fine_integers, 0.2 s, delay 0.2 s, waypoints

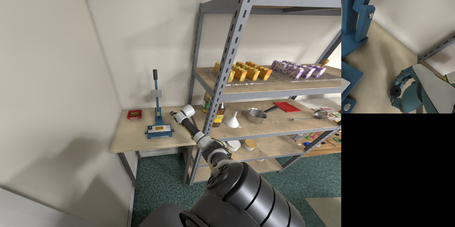R 486 -604 19, 0 -1 -100, 76 -65 0, 22, tips 15 27 124, 24 64 125, 7 63 125, -10 40 64, -21 40 58. Base. Head -44 38. Camera 60 -66 658, 56 -54 -63, -69 -72 1
48610,-60396,1905,28482,13129,-72,2187,1509,2679,12384,2379,6397,12508,663,6334,12479,-999,4013,6389,-2098,3964,5754,0,0,0,-7636,6625

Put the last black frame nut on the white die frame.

49130,-57260,5674,26611,16629,-61,740,1607,4045,12043,2275,5694,12306,602,5784,12275,-992,4003,5948,-2086,3946,5470,-13,74,0,-7574,6625
